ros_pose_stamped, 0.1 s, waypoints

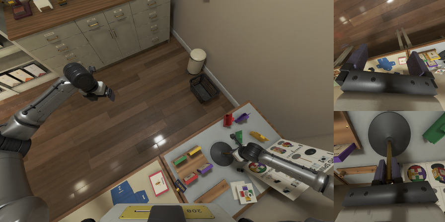R 230 -427 184, 0 0 -100, 56 -83 0, 13. L 494 325 443, 0 0 -100, 0 -100 0, 94. Base. Camera 215 0 985, 35 0 -94, 0 -100 0
right_pose: {position: {x: 0.2297, y: -0.4268, z: 0.1840}, orientation: {x: -0.956, y: -0.294, z: 0.000, w: 0.000}}
right_gripper: {position: 0.0134}
left_pose: {position: {x: 0.4939, y: 0.3253, z: 0.4427}, orientation: {x: -1.000, y: 0.000, z: 0.000, w: 0.000}}
left_gripper: {position: 0.0940}
base: {forward: 0.0000, left: 0.0000, turn_left: 0.000}

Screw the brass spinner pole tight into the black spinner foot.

right_pose: {position: {x: 0.2293, y: -0.4269, z: 0.1845}, orientation: {x: -0.981, y: 0.195, z: 0.000, w: -0.005}}
right_gripper: {position: 0.0000}
left_pose: {position: {x: 0.4939, y: 0.3252, z: 0.4419}, orientation: {x: -1.000, y: 0.000, z: 0.000, w: 0.000}}
base: {forward: -0.0001, left: 0.0002, turn_left: 0.000}
